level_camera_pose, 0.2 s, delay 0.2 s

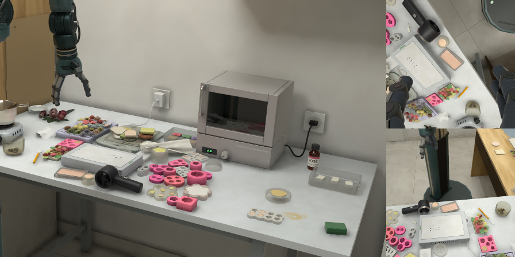R -333 492 1645, 8 99 14, -81 15 -57, 90, tips 0 -51 126, 10 53 126, -10 53 126. Camera 818, 2 33 94, 100 -7 0
R417623661508599514419515443090t500500500i500500500m500500500

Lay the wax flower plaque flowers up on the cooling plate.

R407616684512595528432529432102t500491496i500506497m500506497
